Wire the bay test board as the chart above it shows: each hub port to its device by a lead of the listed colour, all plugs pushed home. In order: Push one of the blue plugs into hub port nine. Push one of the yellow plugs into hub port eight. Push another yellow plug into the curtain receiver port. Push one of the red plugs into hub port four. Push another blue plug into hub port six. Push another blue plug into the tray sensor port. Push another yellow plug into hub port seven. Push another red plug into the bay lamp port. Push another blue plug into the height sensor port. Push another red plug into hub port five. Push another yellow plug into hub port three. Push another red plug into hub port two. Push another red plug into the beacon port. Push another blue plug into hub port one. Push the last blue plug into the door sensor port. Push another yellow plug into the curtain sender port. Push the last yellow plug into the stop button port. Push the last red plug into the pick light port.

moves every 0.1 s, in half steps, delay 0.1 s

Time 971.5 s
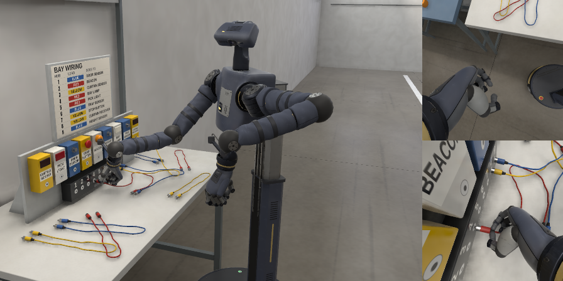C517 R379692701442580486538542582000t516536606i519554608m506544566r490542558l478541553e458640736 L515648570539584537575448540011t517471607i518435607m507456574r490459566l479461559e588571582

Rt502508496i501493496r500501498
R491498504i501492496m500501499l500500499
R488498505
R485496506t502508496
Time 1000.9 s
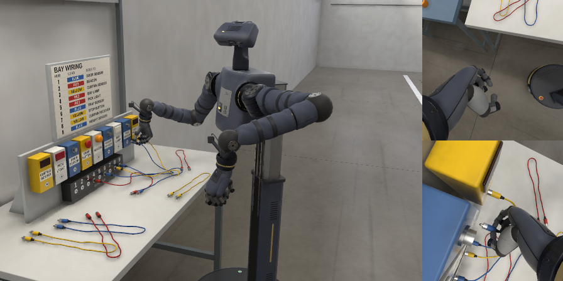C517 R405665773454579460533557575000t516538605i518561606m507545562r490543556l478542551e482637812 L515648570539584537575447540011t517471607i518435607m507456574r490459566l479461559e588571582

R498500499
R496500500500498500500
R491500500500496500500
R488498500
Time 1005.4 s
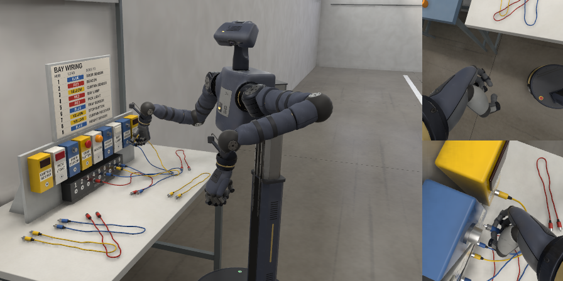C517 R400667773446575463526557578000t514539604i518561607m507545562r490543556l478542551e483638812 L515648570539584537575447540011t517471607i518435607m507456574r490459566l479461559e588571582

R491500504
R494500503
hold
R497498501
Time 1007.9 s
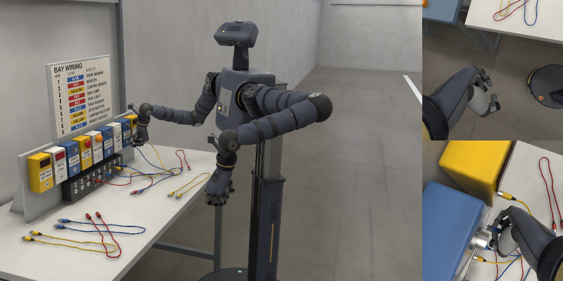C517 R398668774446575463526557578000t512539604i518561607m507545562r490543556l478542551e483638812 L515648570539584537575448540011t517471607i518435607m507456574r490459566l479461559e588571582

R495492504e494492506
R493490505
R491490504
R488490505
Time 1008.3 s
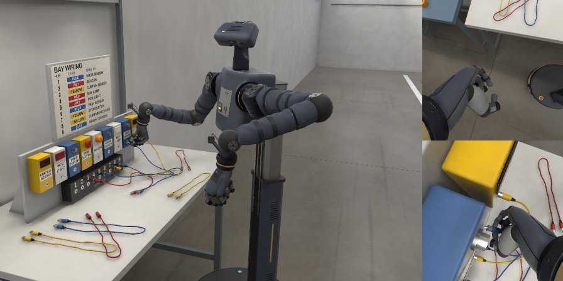C517 R398667774446576463526557578000t511539604i518561607m507545562r490543556l478542551e482637813 L515648570539584537575448540011t517471607i518435607m507456574r490459566l479461559e588571582

R483490507
R481492506
R478492506
R477492505 L497500501
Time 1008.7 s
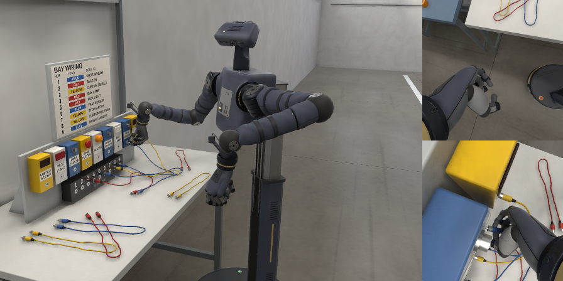C517 R398667775446576463526557578000t509539603i518561607m507545562r490543556l478542551e482637812 L515648570539584537575448540011t517471607i518435607m507456574r490459566l479461559e588571582

Rt510515492
hold
R481494506501498503500
hold
hold
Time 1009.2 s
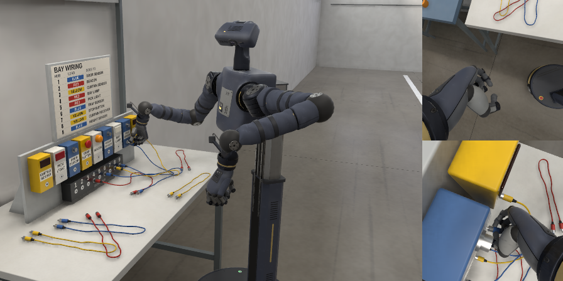C517 R397666775446576463526557578000t510540603i518561607m507545562r490543556l478542551e481637812 L516648570539584537575448540011t517471607i518435607m507456574r490459566l479461559e588570582

R478492506
R478490506
R477488508 L493500501
R476488507
R476490507
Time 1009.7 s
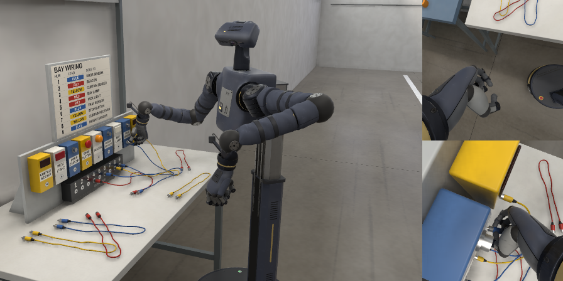C517 R397666775447576463526557578000t510540603i518561607m507545562r490543556l478542551e481637812 L515648570539584537575448540011t517471607i518435607m507456574r490459566l479461559e588571582

R478494506
R478496506
hold
hold
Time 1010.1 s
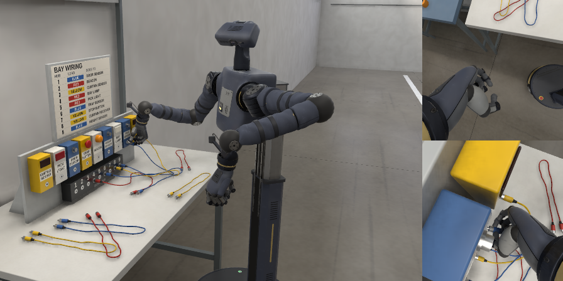C517 R397666775446576463526557578000t510539603i518561607m507545562r490543556l478542551e481637812 L516648570539584537575448540011t517471607i518435607m507456574r490459566l479461559e588571582

R486496504t505508496i502491495
R495498502t500501500i500499500
R500500500t500499500i500501500
R504500500500500500500t500497501i500502500
R505502498t500496501i500502500
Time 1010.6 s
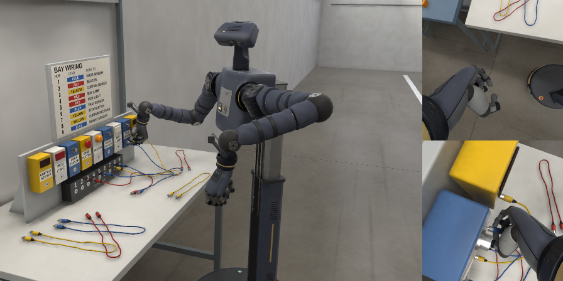C517 R397666775446575463525557578001t509538604i518563607m507545562r490543556l478542551e482637813 L515648570539584537575448540011t517471607i518435607m507456574r490459566l479461559e588571582

R506502497
R512500495
R519498494t502497501i500499500m500499502r500499502l500499501
R522500494t505496501i500499500m500499506r500498504l500499503
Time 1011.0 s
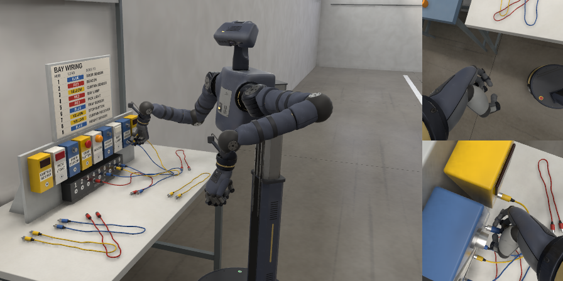C517 R400666774446575463525557578006t509534605i518565607m507545562r490543556l478542551e484637813 L515648570539584537575447540011t517471607i518435607m507456574r490459566l479461559e588571582

R522500494t506496501i499500500r500497505l500499503
R520500493t505497501i500501500m500500506r500499506l501499506
R515500492m500500505e508498507
R509500496m500500505r500501503l501499504
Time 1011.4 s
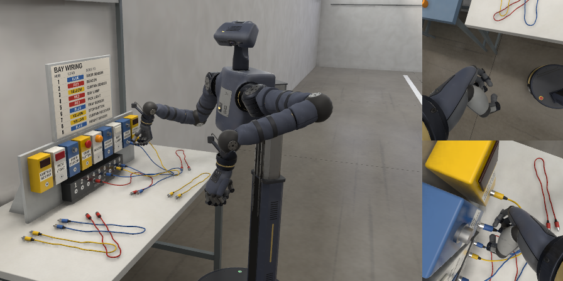C517 R404666773445575463525557578009t516530606i518565607m507544570r490540562l479540557e486638814 L515648570539584537575447540011t517471607i518435607m507456574r490459566l479461559e588571582

Rt501499500r500500502
hold
Rt501504500i500496500r500499502l500500501
Ri500495500
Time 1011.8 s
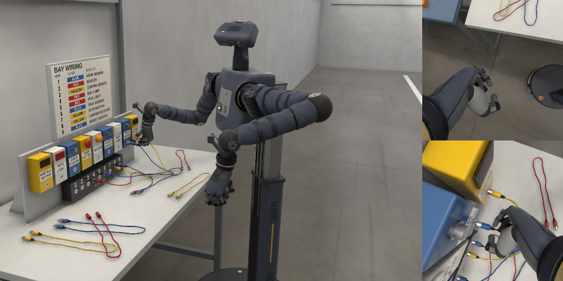C517 R405666772446575463525557578010t517529606i518565607m507544574r490541565l479539559e486637814 L515648570539584537575447540011t517471607i518435607m507456574r490459566l479461559e588571582

Ri500495500
Rt500502500i500495500
Rt500502500i501495500
Rt500502500i501495500
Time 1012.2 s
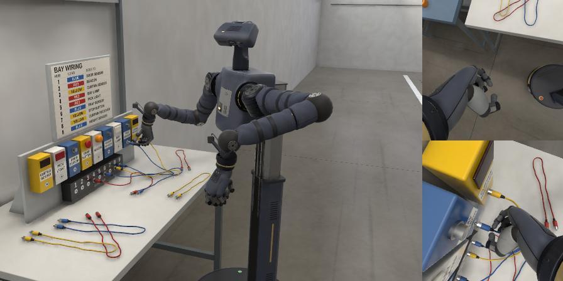C517 R405666772446575463525557578002t517534606i518558608m507544574r490540566l479539560e486637814 L515648570539584537575447540011t517471607i518435607m507456574r490459566l479461559e588571582

Rt500503500i501495500
Rt500503500i500495500
Rt500503500
Rt500503500
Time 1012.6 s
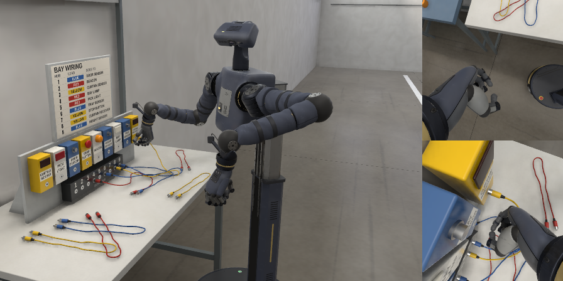C517 R405666772446575463525557578000t518537607i519552608m507544574r490540566l479539560e486637814 L515648570539584537575447540011t517471607i518435607m507456574r490459566l479461559e588571582

Rt500504500
Rt500504500
Rt500501499i500498499
Rt501503498i501496498m500500499r500500498l500500499
Rt501505496i501493496m500500497r500500497l500500497
Rt501507496i502493496m500500497r500500497l501500497
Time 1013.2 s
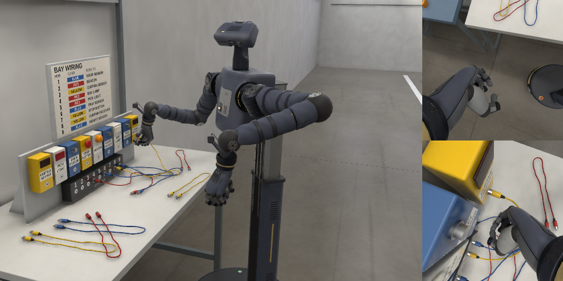C517 R405666772446575463525557578000t518540606i519551608m507544572r490540565l479539559e486637814 L515648570539584537575447540011t517471607i518435607m507456574r490459566l479461559e588571582

R497500501t501507496i502493496m500500497r500500497l501501497
R494500503t501508496i501493496m500500497r500500497l501501497
R491500504i497494496m500500497r500500497
R488500505m500500497r500500497l500500498
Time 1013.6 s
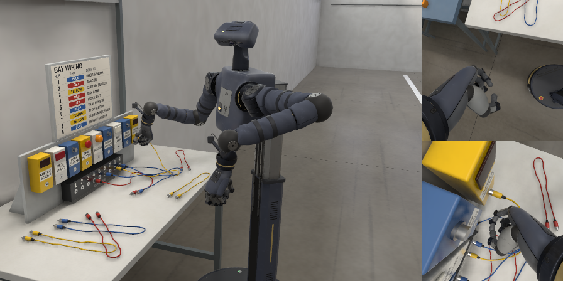C517 R404666773446575463525557578000t517540606i521550608m507544569r490540561l479540555e486637814 L515648570539584537575447540011t517471607i518435607m507456574r490459566l479461559e588571582

R486500504i501493495m500500497r500501497l500500498
R488500505m500500497l500500498
R489500503m500500497r500501498l500501498
R491500504m500501498
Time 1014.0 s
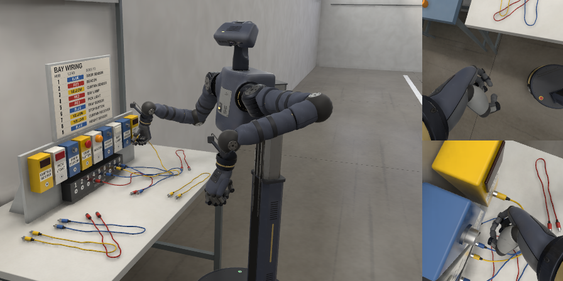C517 R401666774446575463525557578000t517540606i520551608m507544564r490541558l479540552e484637814 L515648570539584537575447540011t517471607i518435607m507456574r490459566l479461559e588571582

Rm500501498r499501499l500501499
Rr499501499l500501499
Rr500501499
Rr500502499
hold
R504500497
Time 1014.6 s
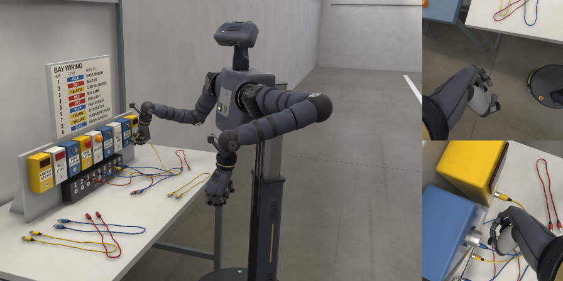C517 R400666774446575463525557578000t517540606i520551608m507545562r490543556l478542551e484637813 L515648570539584537575447540011t517471607i518435607m507456574r490459566l479461559e588571582

R509500496
R511500497
R511500497
hold
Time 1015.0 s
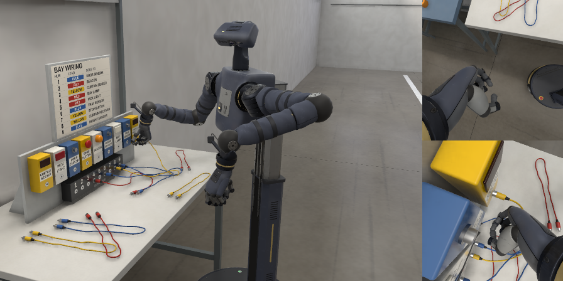C517 R403666773446575463525557578000t517540606i520551608m507545562r490543556l478542551e485637814 L515648570539584537575447540011t517471607i518435607m507456574r490459566l479461559e588571582

R503500499
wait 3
Rt501503497i500498497m500500503r500499502l500499501
Rt501495500i499507499m500499506r500499504l501498505
Rt501489501i498513500m499499510r500497507l500499505
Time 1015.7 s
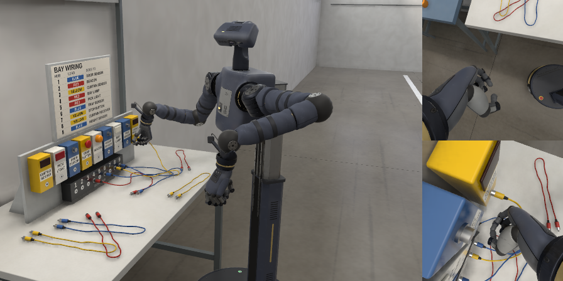C517 R403666773446575463525557578000t517540606i519551608m507545563r490543556l478542551e485637814 L515648570539584537575447540011t517471607i518435607m507456574r490459566l479461559e588571582

Rt500489502i498512501r500498507l501499507
Rm500500505r500499505
Rt500498500m500500502l501499503
Rr500500501
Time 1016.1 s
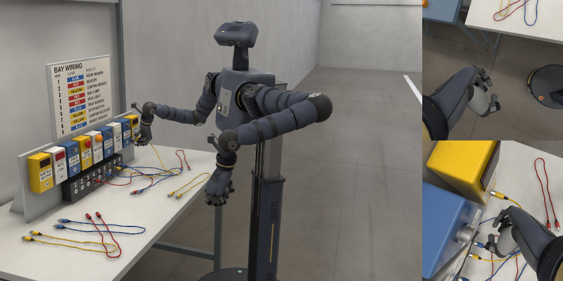C517 R403666773446575463525557578009t517530607i518564608m506544573r490540565l479540559e485637814 L515648570539584537575447540011t517471607i518435607m507456574r490459566l479461559e588571582

Rr500500501
hold
R500498500
R503494499
R508488498
R516480495
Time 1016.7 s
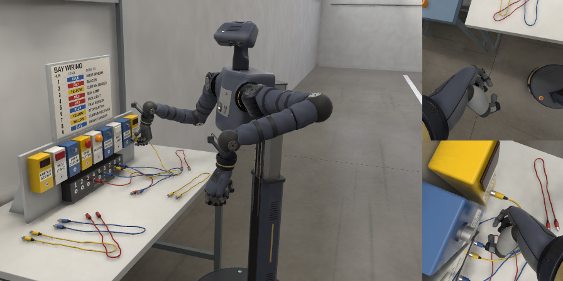C517 R404665773446575463525557578010t517529607i517565608m506543574r490540566l479539560e485637814 L515648570539584537575447540011t517471607i518435607m507456574r490459566l479461559e588571582

R522472494t500496500i500504500
R524468493t499488501i499512500
R523468492t497485506i497519509e498492508
R517476493t498483514i498520517
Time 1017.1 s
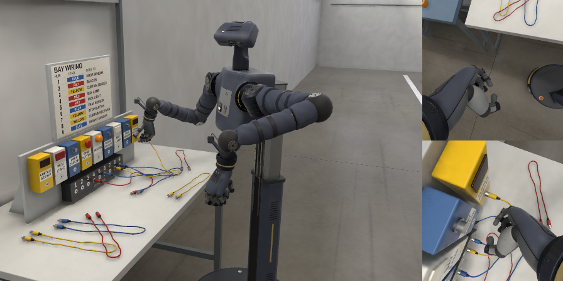C517 R409658771446575463525557578027t516518609i516577611m506544574r490540566l479539560e486636815 L515648570539584537575447540011t517471607i518435607m507456574r490459566l479461559e588571582

R511484497t499477515i499525513
Rt501478509
Rt501485502
Rt500494500i501503500
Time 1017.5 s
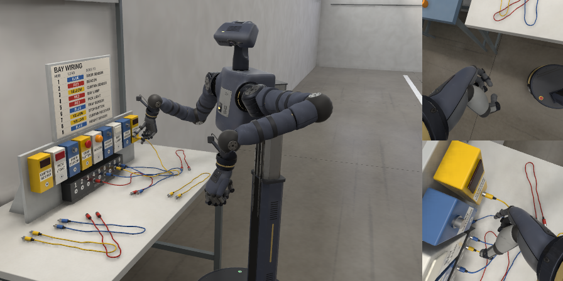C517 R410656771446575463525557578063t516494624i515602625m506544574r490540566l479539560e485636815 L515648570539584537575447540011t517471607i518435607m507456574r490459566l479461559e588571582

R500498500t499497500i500501500
Rt499499500
hold
hold
R500508500504496500500t500504501i500493501
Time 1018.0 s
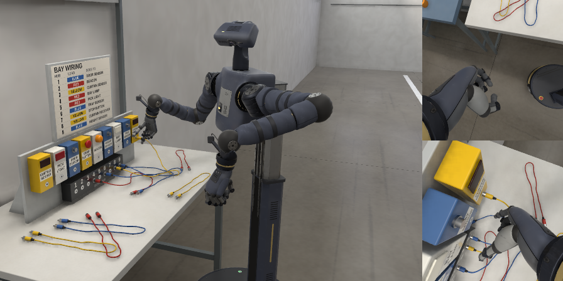C517 R410656771446575463525557578068t515490624i515603625m506544574r490540566l479539560e485636815 L515648570539584537575447540011t517471607i518435607m507456574r490459566l479461559e588571582

R499516497510492499500t500512500i500486498
R497528494518484496500t500512500i500487496
R496538491527478496500t500509497i500488488
R494548490535474499500t500508492i501488484
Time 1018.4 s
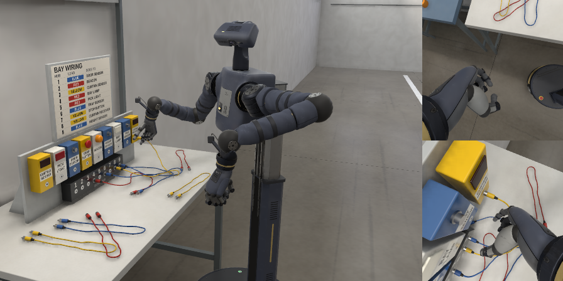C517 R410661770450580466519548586048t515502624i515587622m506544574r490540566l479539560e483634816 L515648570539584537575448540011t517471607i518435607m507456574r490459566l479461559e588571582

R492552489537470500500t501512484i502489488
R493554492536468501500t501510486i502490495
R494554494535468503500t501511490i501490499
R493552505528470504500t501510496i500495500e498490508
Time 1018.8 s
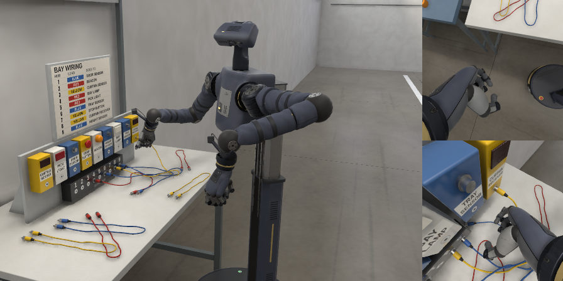C517 R408673769456587479498523597027t516516609i517572608m506544574r490540566l479539560e480634815 L515648570539584537575447540011t517471607i518435607m507456574r490459566l479461559e588571582

R491552516520472504500t501510499i500495500e504482518
R489550524516472504500t499500500i500499500
R490548527514474503500t500499499i501496498m500500498r500500498l500500498
R489544528511476504500t500501500i500498500m500500501r499500500l499500500
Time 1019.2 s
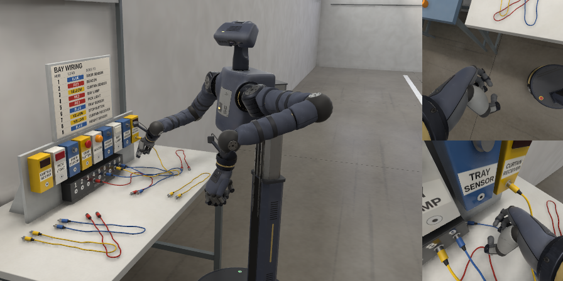C517 R406683771458589483479508597015t517525607i517567608m506544574r490540566l479539560e481631818 L515648570539584537575447540011t517471607i518435607m507456574r490459566l479461559e588571582

R491538525509480505500t501503500m500500501r500500501l500500501
R495528518505484503500t501504500r500500501l500500501
R497518510504490502500t500501499i500498499
R497508505t500504499i501495498m500500498r500500498l500500498
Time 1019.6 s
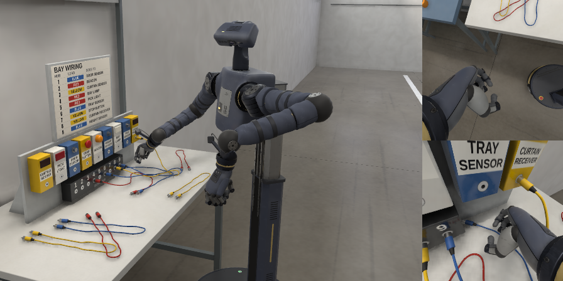C517 R405691777458589483463500593013t517526606i517565608m506543574r490540566l479539560e483628821 L515648570539584537575447540011t517471607i518435607m507456574r490459566l479461559e588571582

Rt500501500i500499500m500501500r500500499l501500500
Rt500503499i500498499m500500499r500500499l501500499
Rt500500501i499503501m500500501r500500501l500500501
Rm500500501
R492506502
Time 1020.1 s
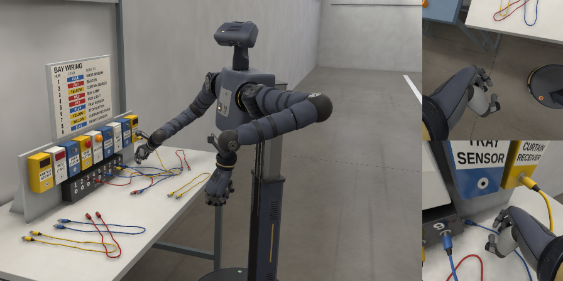C517 R404692777458589483462499592009t517529606i518564607m506543573r490540565l479539559e483628821 L515648570539584537575447540011t517471607i518435607m507456574r490459566l479461559e588571582

R484514505
R473524508
R467532510
R473532508
